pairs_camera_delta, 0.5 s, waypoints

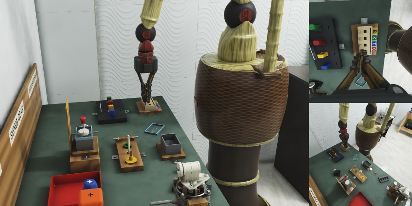R -37 -23 1454, -1 92 38, 98 -7 19, 0. Camera 605, 0 -92 -38

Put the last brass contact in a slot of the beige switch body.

position x=+0 y=+6 z=+3 rotation rx=+0.1 ry=-0.1 rz=-0.3 grip=-1
